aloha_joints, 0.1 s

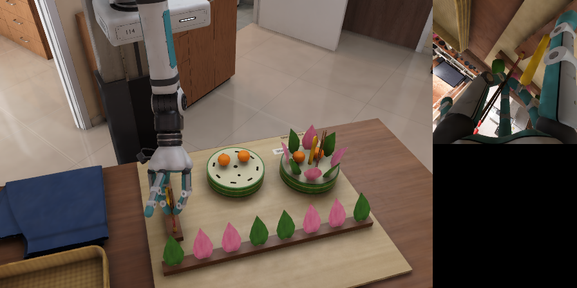R joints 9 50 113 -154 25 80, 650 -135 122, 58 -27 -77, 43 90 0, 7, tips 0 -9 147, 108 -35 133, 8 10 147, -7 10 147, -113 -36 129. Torso joints 871. Base. Camera 1191 -288 818, -67 34 -67, 46 89 -1
[0.151, 0.878, 1.979, -2.693, 0.430, 1.389, 0.04, 0.000, -0.009, 0.147, 0.108, -0.035, 0.133, 0.008, 0.010, 0.147, -0.007, 0.010, 0.147, -0.113, -0.036, 0.129, 0.871, 0.000, 0.000, 0.000]

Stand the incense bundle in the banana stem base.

[0.152, 0.815, 2.007, -2.659, 0.399, 1.351, 0.00, 0.000, -0.005, 0.144, 0.113, -0.036, 0.129, 0.006, 0.007, 0.145, -0.004, 0.006, 0.144, -0.113, -0.036, 0.129, 0.871, 0.000, 0.000, 0.000]
